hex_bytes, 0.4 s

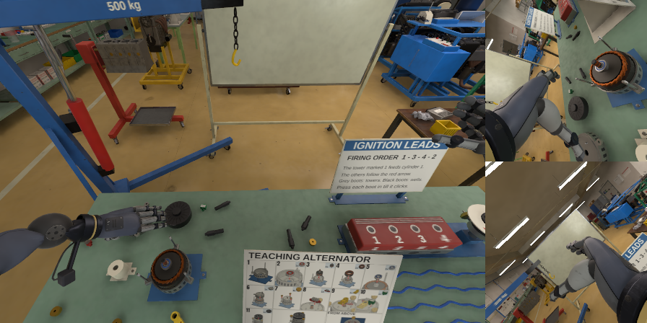R 394 202 301, -66 -6 75, 74 -25 62, 96, tips 15 -12 123, 21 106 124, 4 106 125, -13 107 122, -28 104 102. L -326 589 265, -7 94 34, -96 3 -28, 96, tips 15 36 106, 21 -130 107, 4 -130 108, -13 -131 105, -31 -125 83. Base. Camera 1604, 0 72 70, 100 0 0

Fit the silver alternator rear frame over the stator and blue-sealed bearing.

80080080080080080000080080080080080080080080080080080080080080080063B90E89E79A7D1485000800800800800800800800800800800800800800800800800800800
